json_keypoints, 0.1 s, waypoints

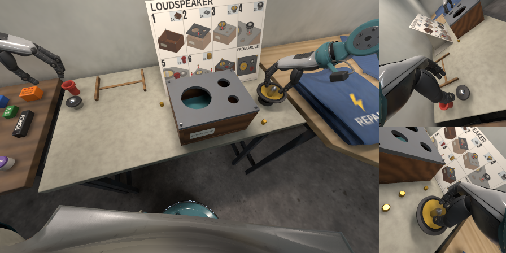R 598 -273 76, 0 0 -100, 65 76 0, 35, tips 15 22 125, 21 72 125, 4 72 125. L 510 474 143, -1 0 -100, -57 82 0, 54, tips 15 -12 125, 21 -81 125, 4 -81 125. Base. Camera 199 5 424, 51 4 -86, 8 -100 0
{"right": {"points": [597.6, -273.3, 195.7, 579.8, -294.0, 75.6, 615.5, -251.9, 75.8], "thumb": [14.8, 21.9, 124.5], "index": [21.1, 72.0, 125.4], "middle": [4.1, 72.1, 125.2]}, "left": {"points": [510.7, 473.7, 262.6, 488.6, 504.2, 142.8, 531.1, 443.1, 142.5], "thumb": [14.7, -11.8, 124.6], "index": [21.2, -81.1, 125.3], "middle": [4.1, -81.3, 125.2]}, "base": [0.0, 0.0, 0.000]}

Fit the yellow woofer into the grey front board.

{"right": {"points": [597.3, -273.5, 180.3, 582.2, -291.1, 60.2, 612.7, -255.1, 60.4], "thumb": [14.8, 26.2, 124.5], "index": [21.1, 67.2, 125.4], "middle": [4.1, 67.3, 125.2]}, "left": {"points": [511.1, 473.9, 262.6, 488.7, 504.2, 142.6, 531.4, 442.8, 142.5], "thumb": [14.8, -11.6, 124.6], "index": [21.2, -80.9, 125.3], "middle": [4.1, -81.1, 125.1]}, "base": [0.1, -0.3, 0.000]}
